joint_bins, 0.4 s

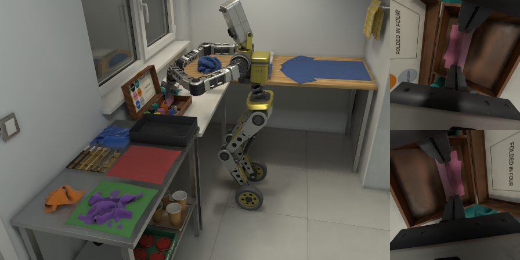R joints 91 -3 -94 71 73 -71 -14, 522 116 104, 37 16 -92, 93 0 37, 2. L joints 79 53 -78 103 73 -74 -41, 521 209 103, 37 -15 -92, -93 0 -37, 2. Torso joints 356. Base. Camera -242 2148 959, 25 -84 -48, -96 -26 -5

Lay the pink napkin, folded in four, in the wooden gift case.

121 132 120 149 116 131 149 5 118 139 119 147 116 140 141 1 130 128 128 128
